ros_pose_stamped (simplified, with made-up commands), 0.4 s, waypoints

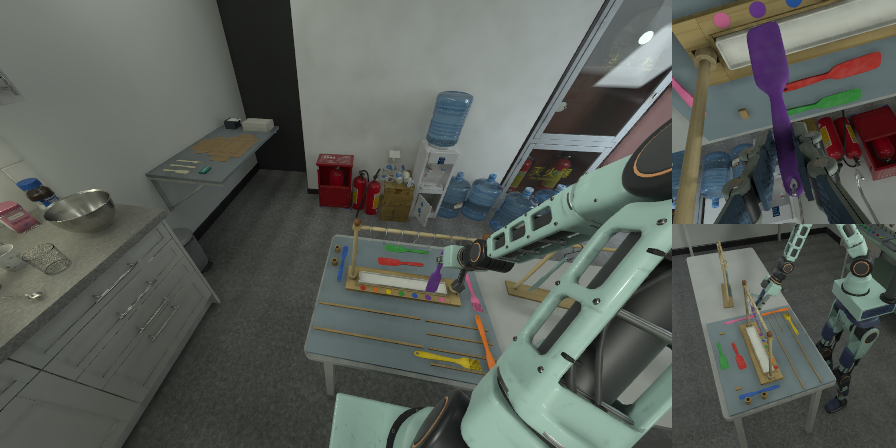R 543 -132 987, 59 0 -81, -1 100 0, 18. Base. Camera 2 150 1598, 73 13 -67, 17 -98 0
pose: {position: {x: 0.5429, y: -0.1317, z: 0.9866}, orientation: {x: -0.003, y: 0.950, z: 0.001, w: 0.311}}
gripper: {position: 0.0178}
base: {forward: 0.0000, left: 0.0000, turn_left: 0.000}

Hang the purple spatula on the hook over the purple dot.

pose: {position: {x: 0.5494, y: -0.1329, z: 0.9822}, orientation: {x: -0.002, y: 0.917, z: 0.001, w: 0.400}}
gripper: {position: 0.0301}
